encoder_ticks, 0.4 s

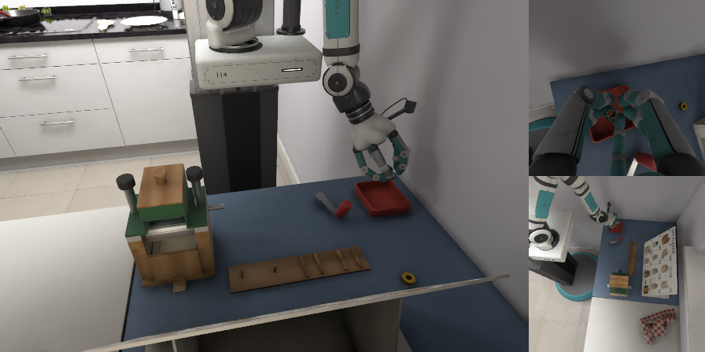R joints -37 33 137 -18 -28 121, 420 319 88, 38 47 -80, 48 -84 -26, 23, tips 0 -18 145, 15 -5 144, 10 14 144, -9 21 146, -20 -11 146. Torso joints 719. Base. Camera 967 -90 534, -79 15 -60, 19 98 -1
1627,2421,3612,1838,1732,3426,23,0,-18,145,15,-5,144,10,14,144,-9,21,146,-20,-11,146,719,0,0,2048

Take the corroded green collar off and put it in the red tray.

1627,2432,3607,1840,1725,3423,20,0,-18,145,14,-5,144,11,15,144,-11,15,145,-17,-6,145,719,0,0,2048
